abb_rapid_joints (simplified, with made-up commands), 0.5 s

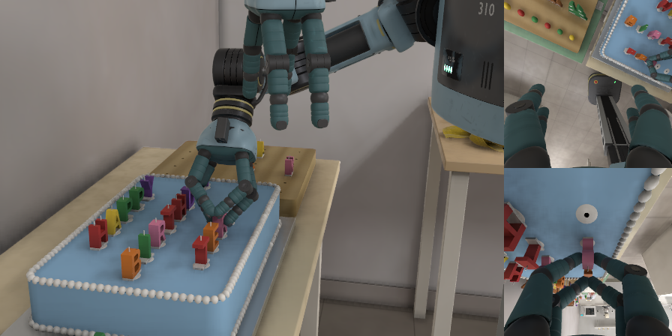R joints 56 36 -66 108 -114 64 87, 483 3 977, 24 54 -81, -92 40 0, 8, tips 19 -12 130, 19 12 130, -19 6 128, -19 -5 128. L joints 130 50 -109 100 -64 98 -42, 452 225 1185, 0 0 -100, 0 -100 0, 112, tips 19 66 131, 19 -66 131, -19 -66 131, -19 66 131. Torso joints 747. Base. Camera 603 815 1314, -19 -93 -31, -98 20 1
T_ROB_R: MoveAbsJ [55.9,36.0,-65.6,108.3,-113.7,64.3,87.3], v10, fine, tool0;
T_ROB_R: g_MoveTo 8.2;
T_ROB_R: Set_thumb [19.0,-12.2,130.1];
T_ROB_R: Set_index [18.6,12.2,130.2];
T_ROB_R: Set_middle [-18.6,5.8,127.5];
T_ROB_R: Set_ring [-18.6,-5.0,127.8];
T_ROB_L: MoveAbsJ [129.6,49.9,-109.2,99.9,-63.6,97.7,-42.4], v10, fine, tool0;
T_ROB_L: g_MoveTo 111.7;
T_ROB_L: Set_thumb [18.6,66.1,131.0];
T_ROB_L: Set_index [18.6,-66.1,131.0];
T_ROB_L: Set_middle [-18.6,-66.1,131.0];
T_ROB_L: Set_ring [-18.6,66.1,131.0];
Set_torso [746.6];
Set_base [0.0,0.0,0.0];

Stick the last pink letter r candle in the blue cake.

T_ROB_R: MoveAbsJ [57.9,36.5,-64.0,110.1,-111.7,67.1,88.5], v30, fine, tool0;
T_ROB_R: g_MoveTo 18.6;
T_ROB_R: Set_thumb [19.0,-17.1,130.3];
T_ROB_R: Set_index [18.6,17.8,130.3];
T_ROB_R: Set_middle [-18.6,10.5,127.8];
T_ROB_R: Set_ring [-18.6,-9.8,128.1];
T_ROB_L: MoveAbsJ [129.7,50.0,-109.2,100.0,-63.6,97.7,-42.4], v10, fine, tool0;
Set_base [-0.1,-0.1,0.0];
